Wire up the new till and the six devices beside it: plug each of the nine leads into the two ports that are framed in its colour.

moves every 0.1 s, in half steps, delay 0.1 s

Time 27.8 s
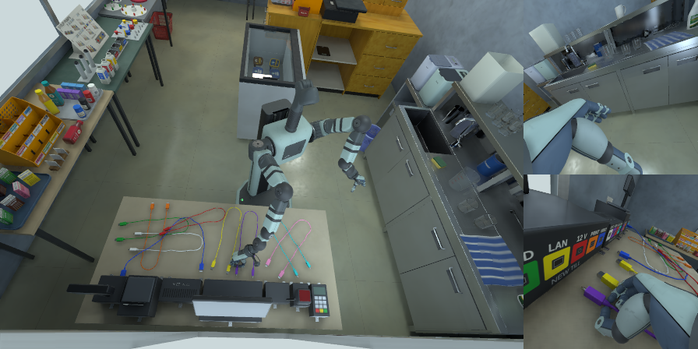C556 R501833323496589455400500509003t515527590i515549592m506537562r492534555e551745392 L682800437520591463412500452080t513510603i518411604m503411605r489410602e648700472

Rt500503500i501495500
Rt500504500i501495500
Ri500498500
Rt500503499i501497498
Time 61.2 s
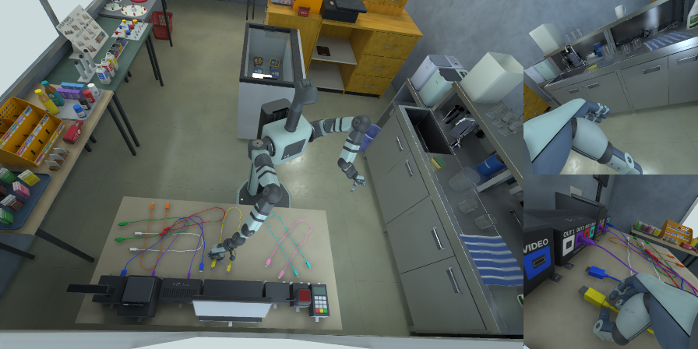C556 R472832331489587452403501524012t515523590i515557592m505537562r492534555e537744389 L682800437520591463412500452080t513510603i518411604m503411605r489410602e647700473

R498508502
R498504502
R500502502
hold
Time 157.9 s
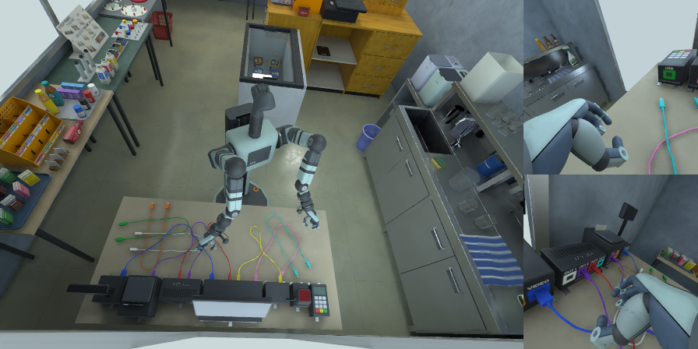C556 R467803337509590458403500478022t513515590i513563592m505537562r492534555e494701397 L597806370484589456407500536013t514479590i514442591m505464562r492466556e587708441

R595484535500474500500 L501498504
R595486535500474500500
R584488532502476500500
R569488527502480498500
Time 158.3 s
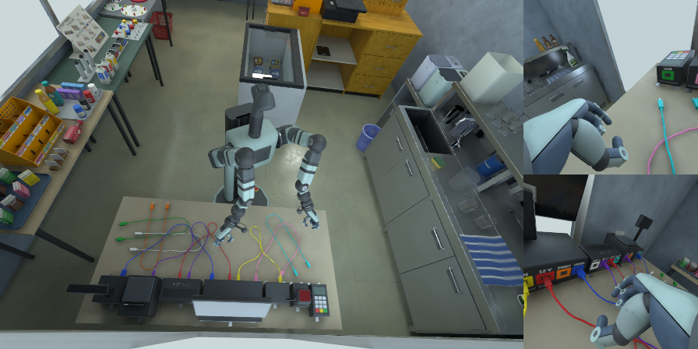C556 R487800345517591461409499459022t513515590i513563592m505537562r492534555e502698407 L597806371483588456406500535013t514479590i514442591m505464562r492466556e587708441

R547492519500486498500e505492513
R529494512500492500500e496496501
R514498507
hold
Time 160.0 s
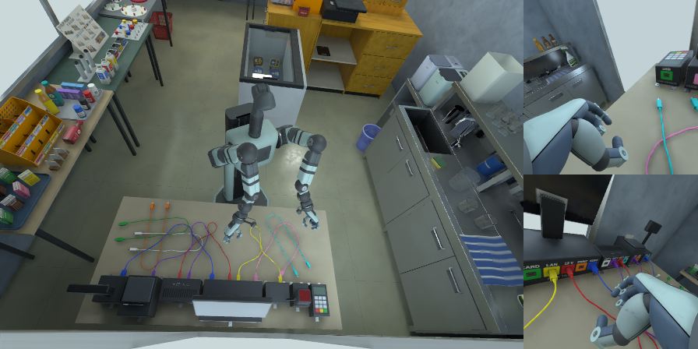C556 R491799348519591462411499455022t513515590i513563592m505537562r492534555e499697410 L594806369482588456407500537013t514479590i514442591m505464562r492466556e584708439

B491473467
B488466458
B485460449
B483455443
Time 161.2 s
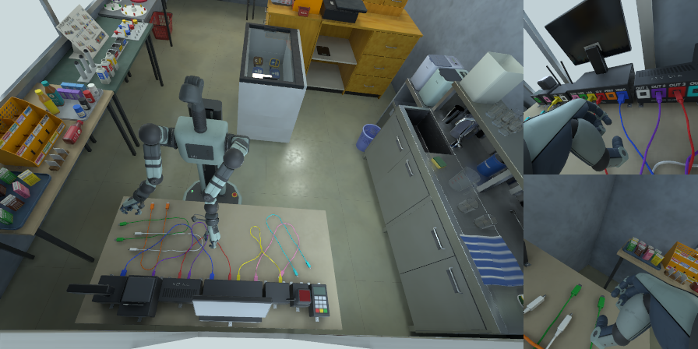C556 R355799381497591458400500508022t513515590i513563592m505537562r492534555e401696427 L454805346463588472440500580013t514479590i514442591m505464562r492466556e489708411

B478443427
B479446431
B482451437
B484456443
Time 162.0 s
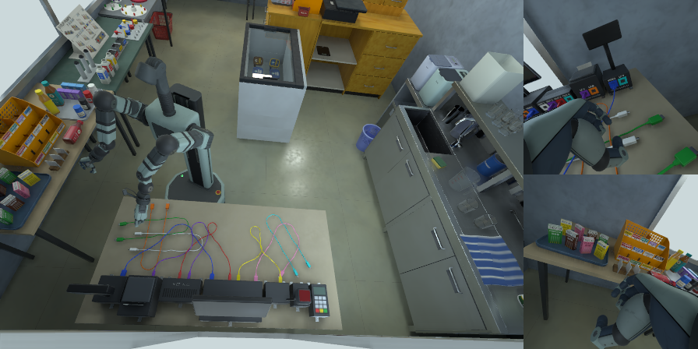C556 R283799444482591462410500544022t513515590i513563592m505537562r492534555e339697474 L361805374455589488474500597013t514479590i514442591m505464562r492466556e413708424

B497490488
hold
hold
hold
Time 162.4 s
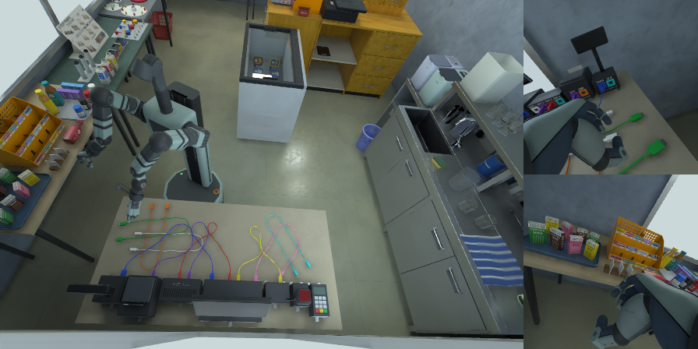C556 R280799448481591463411500546022t513515590i513563592m505537562r492534555e336697477 L357806377455588489476500597013t514479590i514442591m505464562r492466556e409708425

hold
hold
hold
hold
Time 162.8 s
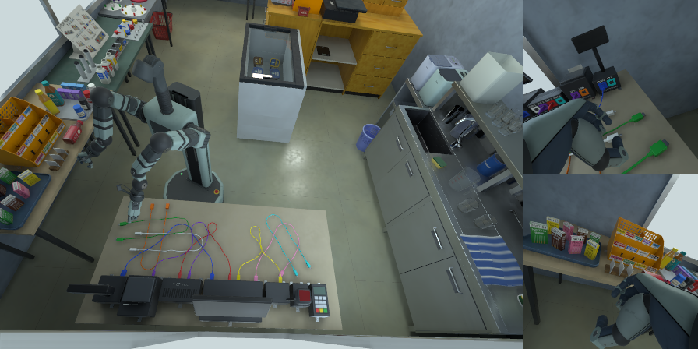C556 R280799448481591463411500546022t513515590i513563592m505537562r492534555e336697477 L357805377455588489476500597013t514479590i514442591m505464562r492466556e409708425

hold
L496510503t500499500i500501500
L489524504502500498500t500498500i500502500r500500499
L478544504501500494500t501494498i501506498m500500498r500500498
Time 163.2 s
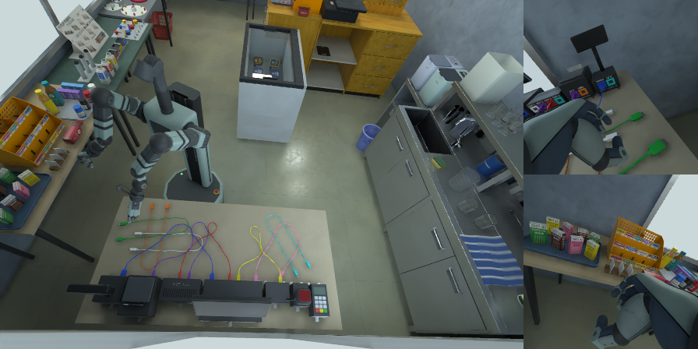C556 R280799448480591463411500546022t513515590i513563592m505537562r492534555e336697477 L356808377455589489476500597012t514478590i514443591m505464562r492466556e407710425

L471558506500500492500t501500500i500500501m500499500r500500499
L467568507502500491500t500501501i500499501m500500501r500500501
L469570506503500493500t500503501m500500501r500500501
L475562507501500494500
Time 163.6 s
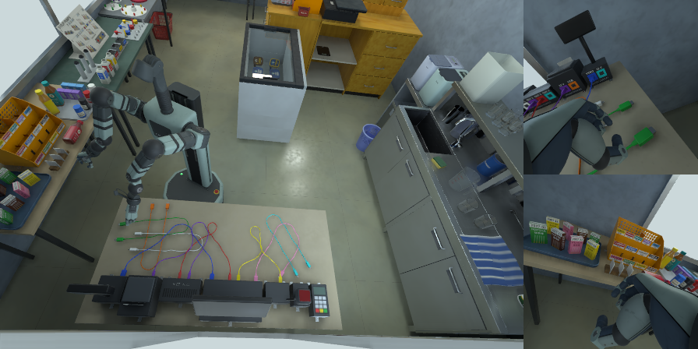C556 R280799448481591463411500546022t513515590i513563592m505537562r492534555e336697477 L348823378461592491476499597011t515477591i515444592m505463563r492466555e397723424

L481550506
L490532502500500498500
L498518500
hold
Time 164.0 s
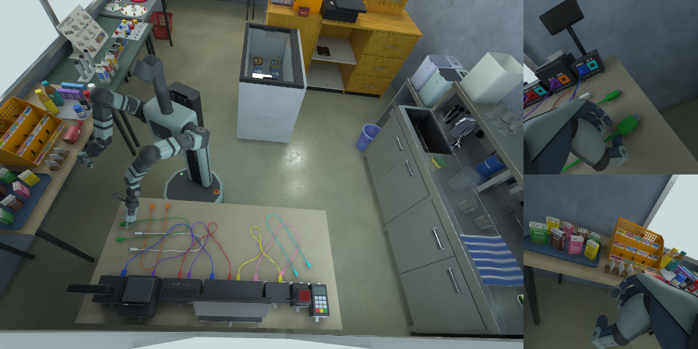C556 R280799448481591463411500546022t513515590i513563592m505537562r492534555e336697477 L346831379463592491476500597012t515478591i515444592m505463562r492466555e392730424

hold
L500498502
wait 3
L504504499
L505510497
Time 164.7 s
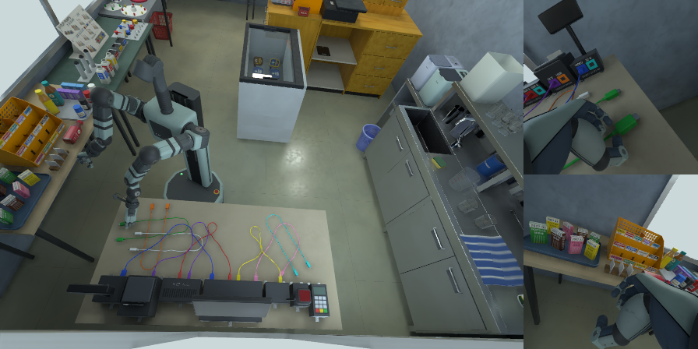C556 R280799448481591463411500546022t513515590i513563592m505537562r492534555e336697477 L345832379463592491476500597012t515478591i515444592m505463562r492466555e392731424

L505512497
L504512499
L502510500
L500506502
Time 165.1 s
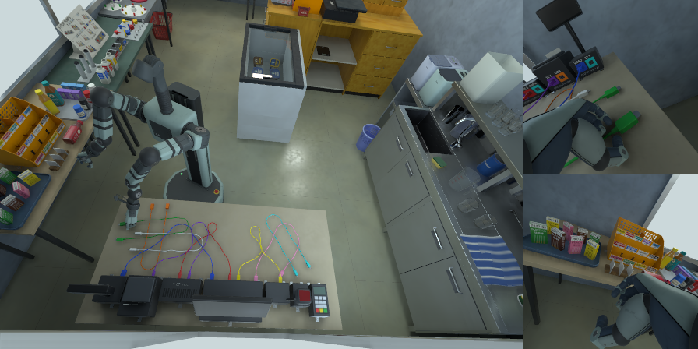C556 R280799448481591463411500546022t513515590i513563592m505537562r492534555e336697477 L346834378463592491476500597011t515478590i515444591m505463562r492466555e392733423

L500508502
Li499499500
Lt499500501
Li499498501
hold
L502504502
Lt499499501i500500501
Lt499496501i500504501
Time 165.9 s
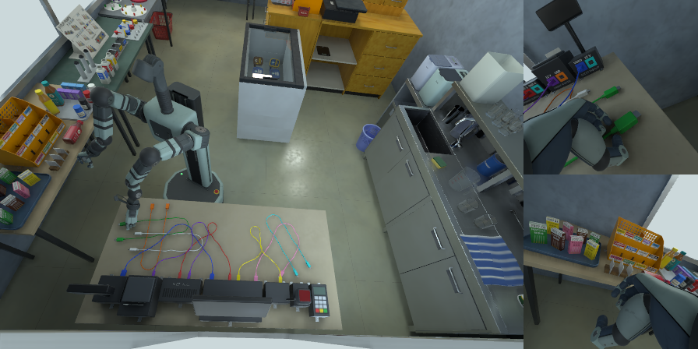C556 R280799448481591463411500546022t513515590i513563592m505537562r492534555e336697476 L346834378463592491476500597011t515477590i514444591m505464562r492466555e392733423

hold
L503504504t500496500i501505500
Li501505500
Li501505500
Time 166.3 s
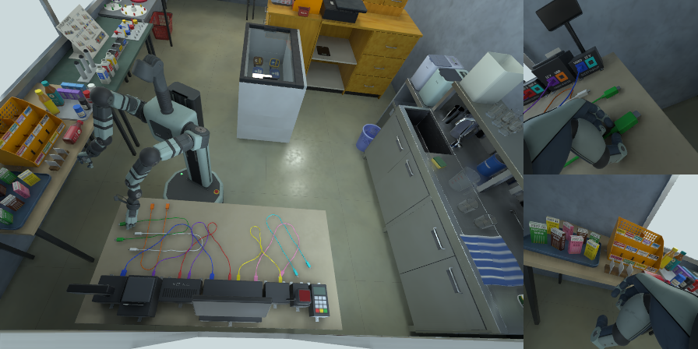C556 R280799448481591463411500546022t513515590i513563592m505537562r492534555e336697477 L346834378463592491476500597005t515474590i515448591m505464562r492466555e392733423

Lt499498500i500505500
Li500504500
Lt499498500i500504500
Lt499497500i500504500
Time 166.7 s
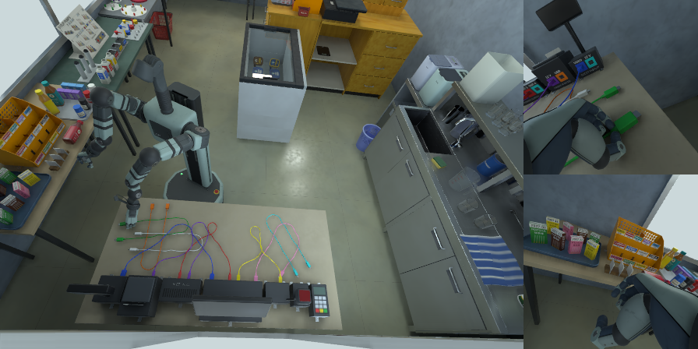C556 R280799448481591463411500546022t513515590i513563592m505537562r492534555e336697477 L346834378463592491476500597000t515472590i516454591m505464562r492466555e392733423

Lt500501500i500500501
Lt500497499i501503498m500500499r500500499
Lt500494497i501506496m500500497r500500497
Lt501491496i502508495
L500500502t501491496i502508495m500500497
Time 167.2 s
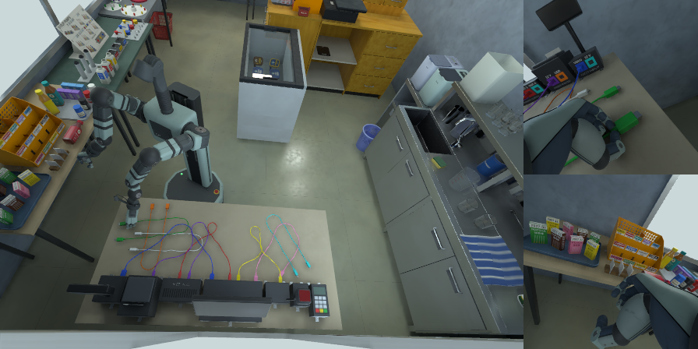C556 R280799448481591463411500546022t513515590i513563592m505537562r492534555e336697477 L346834378463592491476500597000t515471589i516456591m505464560r492466553e392733423

L502494502m500500497r500500498
L502484502i501508496r500500498
L502470502t500494498i501505498m500500497r500500498
L500460502t500496499i501503499r500500498
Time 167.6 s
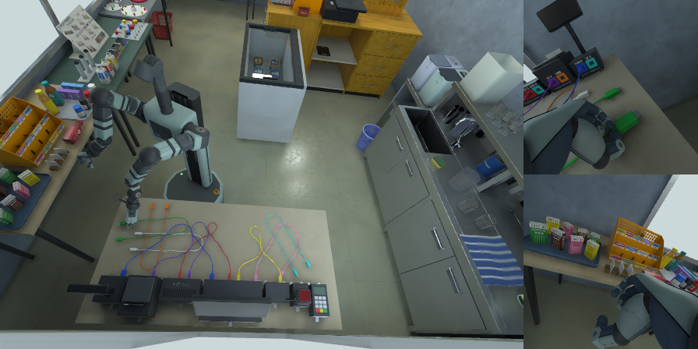C556 R280799448481591463411500546022t513515590i513563592m505537562r492534555e336697477 L346831378463592491476500597000t515470590i517456591m506463557r492466551e393730423

L500466502m500500497r500500498
L502478502i500504498r500499498
L502488502m500499498
hold
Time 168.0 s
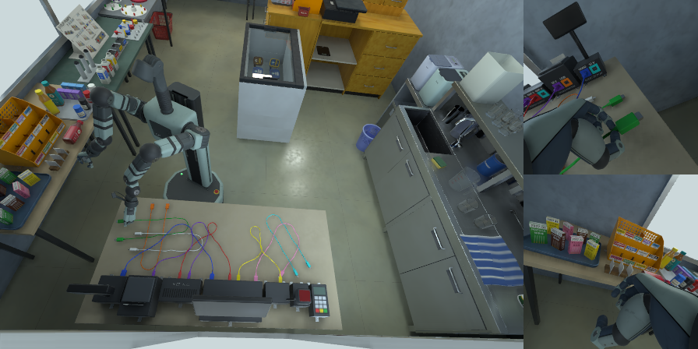C556 R280799448480591463411500546022t513515590i513563592m505537562r492534555e336697477 L346826378463592491476500597000t515471590i516456592m506463554r492465549e394726424

hold
Lr500499499
L502496502500500502500
L504486501499502504500
L508468500498502509500
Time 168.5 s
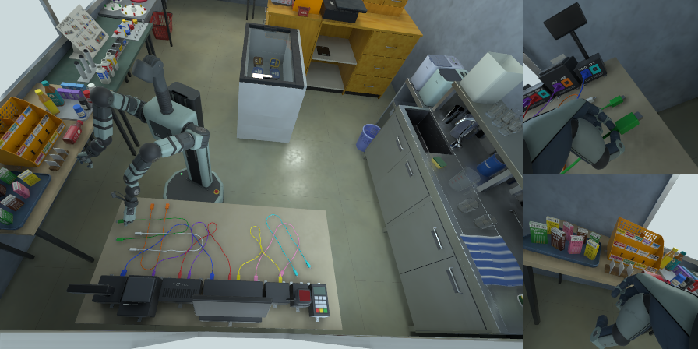C556 R280799448481591463411500546022t513515590i513563592m505537562r492534555e336697477 L346825378462592491477500597000t515471590i516456592m506463553r492464548e395725424

L513442501499504515500
L517418503498508521500
L523398501497510525500
L525386501496510529500
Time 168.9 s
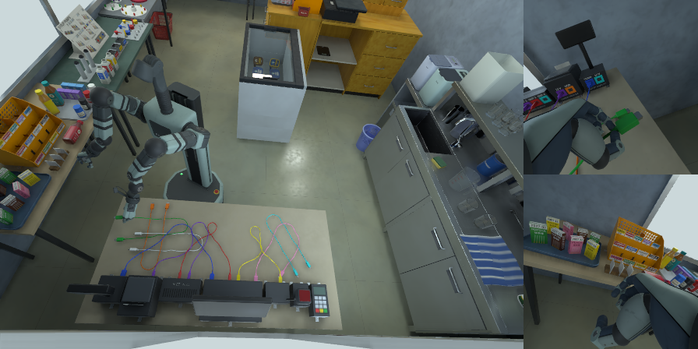C556 R280799448481591463411500546022t513515590i513563592m505537562r492534555e336697477 L349808378448585491482499598000t515471590i516456592m506462553r492464548e407711424

L525382501496510531500
L525382501498510531500
L525380501498510529500
L525380501496510529500
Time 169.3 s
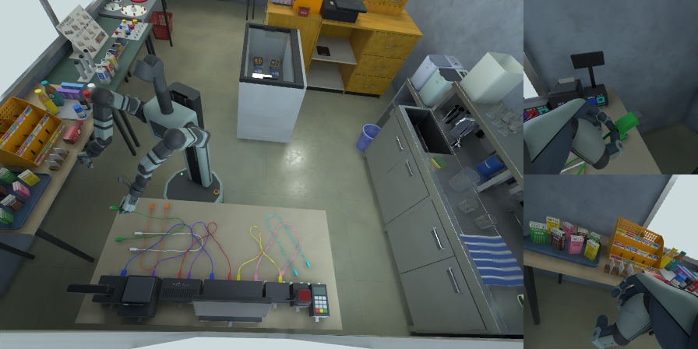C556 R280799448481591463411500546022t513515590i513563592m505537562r492534555e336697477 L354781377429570494489498599000t515471590i516456592m506462553r492464548e431698427

L525382501496510531500
L524380499499510533500
L524382499501512533500
L524384499503512534500
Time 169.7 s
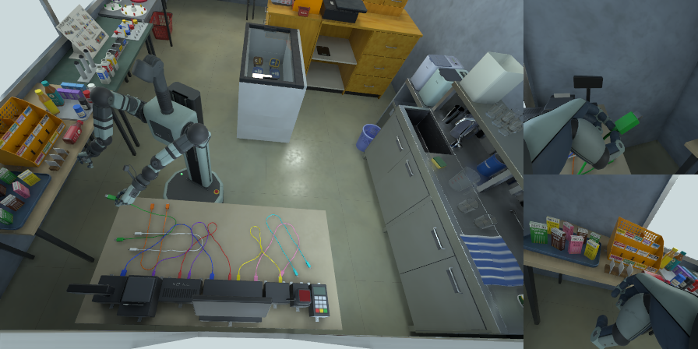C556 R280799448480591463411500546022t513515590i513563592m505537562r492534555e336697477 L359754377414551499498498600000t515471590i516456592m506462553r492464548e455696432

L526382499505510536500
L527382501508510537500
L525386501508512537500e571542496
L524384499508512537500e567562478
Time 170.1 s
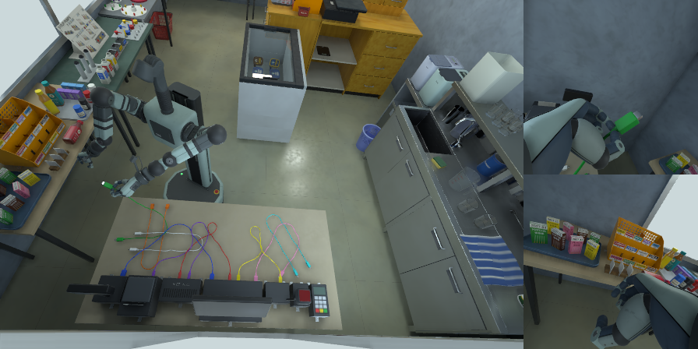C556 R280799448480591463411500546022t513515590i513563592m505537562r492534555e336697477 L364727377404525508507494600000t515471590i516456592m506462553r492464548e473702434

L526384499508510537500t500494498i501505497e555570470
L526386499508510537500t500493497i501506496e536556476
L526384499510510537500t501492497i502507496r500500499e518532488
L525382501510512537500t501492496i502508495m500500499
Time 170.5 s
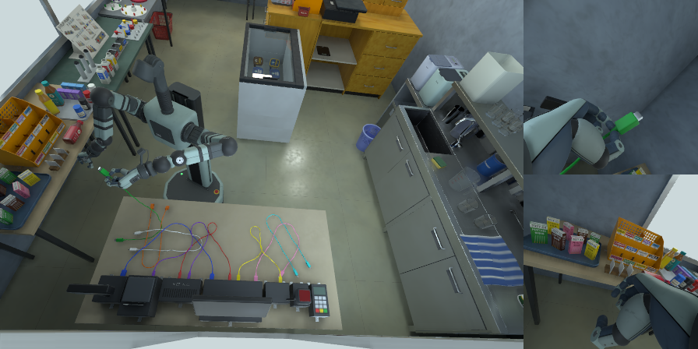C556 R280799448480591463411500546022t513515590i513563592m505537562r492534555e336697476 L371701376401496517517490598000t514470590i516456591m506462553r492464547e482713430

L521382504508512537500t501491496i501509495
L523384501508510537500t502490495
L523384501508510537500
L523382501508510537500i501509494
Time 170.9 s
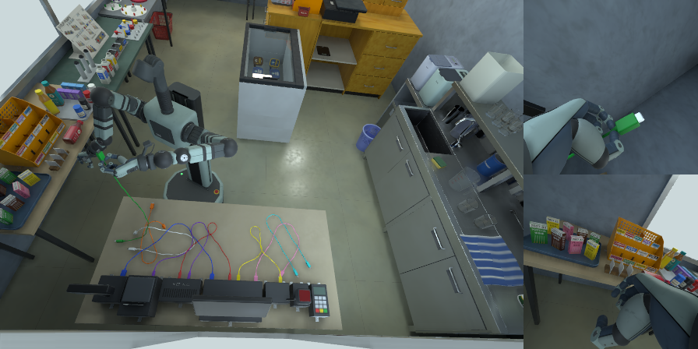C556 R280799448480591463411500546022t513515590i513563592m505537562r492534555e336697477 L376673376409467524528491596000t514470590i517456591m506463552r492464547e481713429

L521384502508512537500
L521382502508512537500
L521384502508510537500
L519384504508510537500
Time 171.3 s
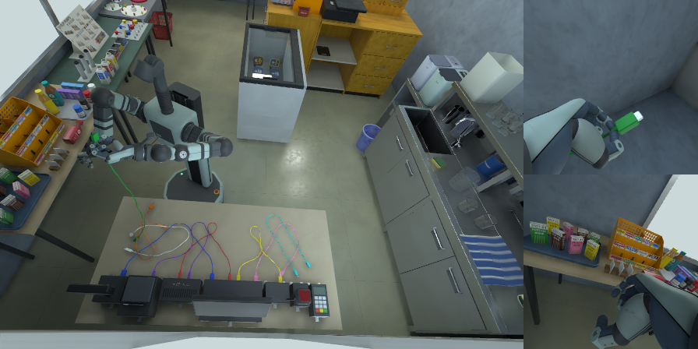C556 R280799448480591463411500546022t513515590i513563592m505537562r492534555e336697477 L382647375424441528538495592000t514469590i516456591m506463552r492464547e474710427

L517396505509508533500
L515412503508508529500
L511436504504506522500
L507462503502502512500
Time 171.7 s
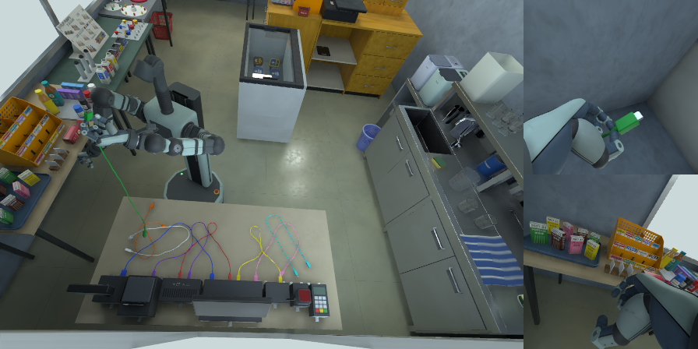C556 R280799448480591463411500546022t513515590i513563592m505537562r492534555e336697477 L386627375441425529545499589000t514469590i516456591m506463552r492464547e466706425

L505480503501500506500
hold
hold
hold
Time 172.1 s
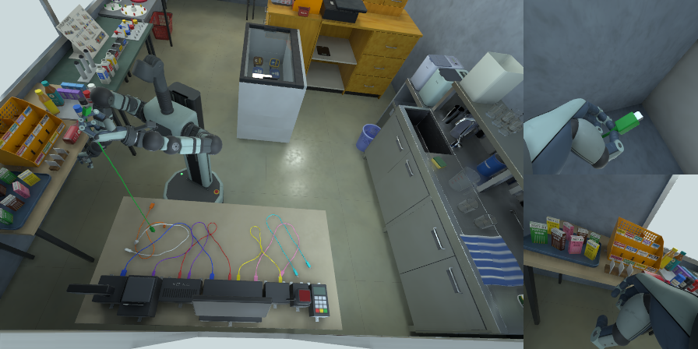C556 R280799448480591463411500546022t513515590i513563592m505537562r492534555e336697477 L387625375443423529545500589000t514469590i516456591m506463552r492464547e464705425

hold
hold
L497498507
L496498509
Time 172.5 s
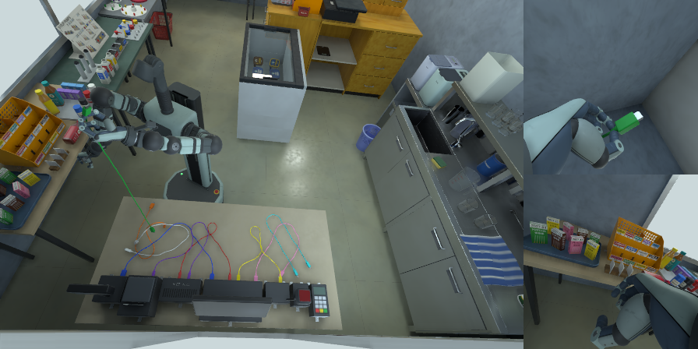C556 R280799448480591463411500546022t513515590i513563592m505537562r492534555e336697477 L386625375443423529545500589000t514469590i516456591m506463552r492464547e464705425

hold
hold
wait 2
L502498498500498500500
L508498490500494500500
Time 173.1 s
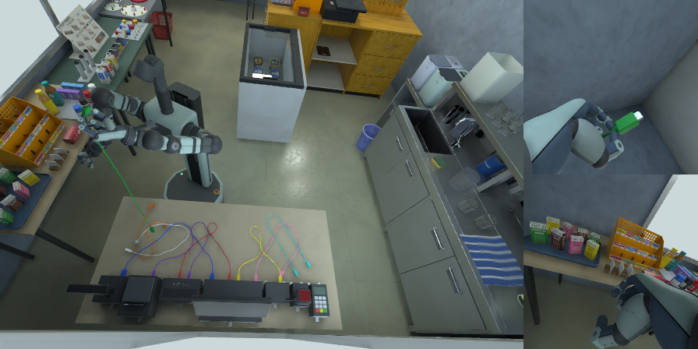C556 R280799448480591463411500546022t513515590i513563592m505537562r492534555e336697477 L386625375443423529545500589000t514469590i516456591m506463552r492464547e464705425

L516498476500490500500
L523498465498486500500
L528500455500480500500
L530498449500478500500
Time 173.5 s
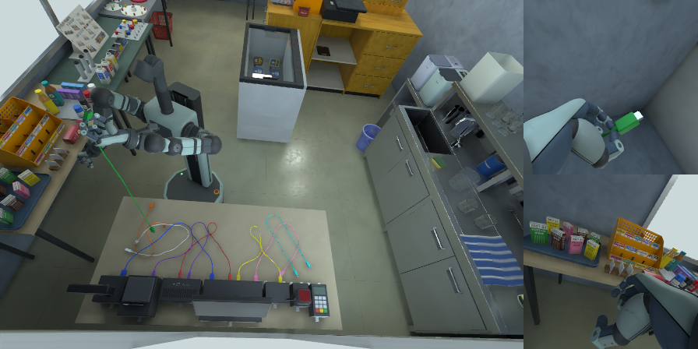C556 R280799448480591463411500546022t513515590i513563592m505537562r492534555e336697477 L390625368440423524536500593000t514469590i516456591m506463552r492464547e464705425

L532496448500478500500
L532498448500478500500t502492496i502508496
L532498446500478502500t501495498i501505498
L532498448500478502500t501496498
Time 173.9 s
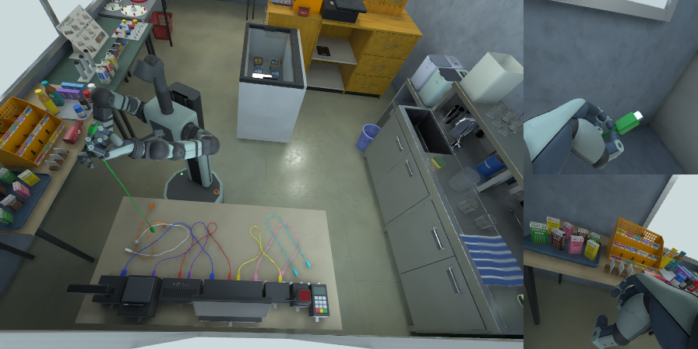C556 R280799448480591463411500546022t513515590i513563592m505537562r492534555e336697477 L398625355437423513520500598000t514470590i516456592m506463552r492464547e460705423

L528498455500480500500t501495498i501506497
L525498462500482500500t501493497i501507496
L516496476500486500500t502492496i502508495
L509498486500492500500t502491496
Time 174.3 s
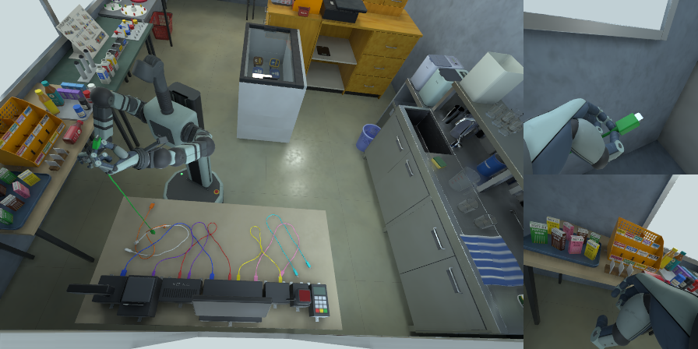C556 R280799448480591463411500546022t513515590i513563592m505537562r492534555e336697477 L404625345436423504507500600000t514470590i516456592m506463552r492464547e456705422

L504498497t502490495i502509494
hold
hold
Lt502490495
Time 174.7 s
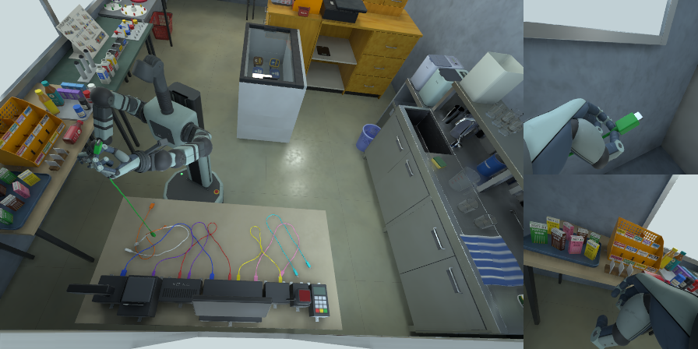C556 R280799448480591463411500546022t513515590i513563592m505537562r492534555e336697477 L405625343436423502503500600000t514470590i516456592m506463552r492464547e454705421

hold
hold
hold
R498494502 L499492504
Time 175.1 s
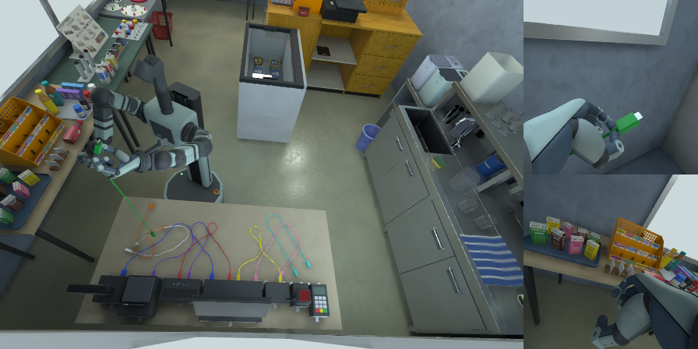C556 R280799448480591463411500546022t513515590i513563592m505537562r492534555e336697477 L405625343436423502503500600000t514470590i516456592m506463552r492464547e454705421

R498484502e498486498 L499482504e493486495
R499470504e497472495 L497470507e501472496
R501458504e499462496 L499458506e497460496
R501450504e500456502 L501450506e483456497
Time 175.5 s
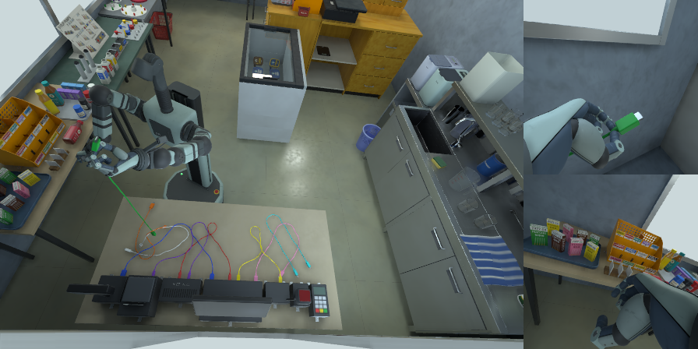C556 R280795448480591463411500546022t513515590i513563592m505537562r492534555e336693477 L405621343436423502503500600000t514470590i516456592m506463552r492464547e454702421

R500450502e501456506 L499448506e477458497
R498458502e500462500 L495456505e487462497
R498460502e499462496 L495458505e491462498
R498458502e498462498 L501458504e493460497
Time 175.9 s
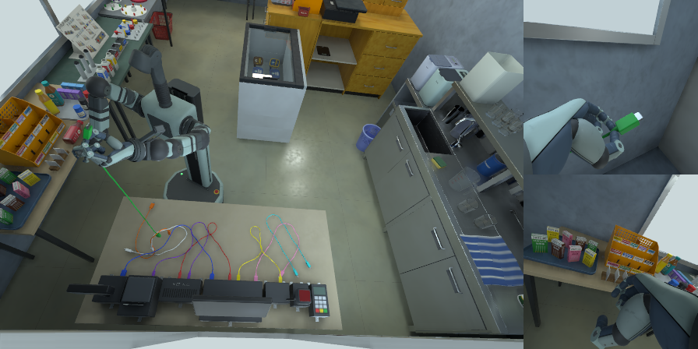C556 R280784448480591463411500546022t513515590i513563592m505537562r492534555e336681478 L405609343436423502503500600000t514470590i516456592m506463552r492464547e451690421

R501458504e498462498 L501458506e493462497
R501464504e497466495 L499462506e499464496
R499462504e497464495 L499460506e495462497
R498458502e500462498 L499458506e491460498
